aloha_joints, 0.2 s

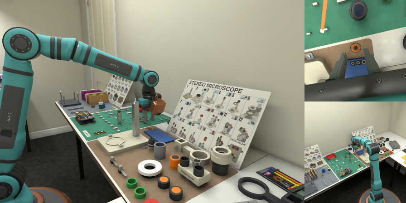R joints 55 10 102 0 69 79, 453 -549 831, 0 1 -100, 73 -69 0, 38. Base. Camera -507 -795 1182, 94 22 -24, 23 -97 0
[0.953, 0.173, 1.775, 0.007, 1.196, 1.371, 0.35, 0.000, 0.000, 0.000]

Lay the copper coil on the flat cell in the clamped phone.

[0.953, 0.182, 1.795, 0.007, 1.167, 1.371, 0.35, 0.000, 0.000, 0.000]
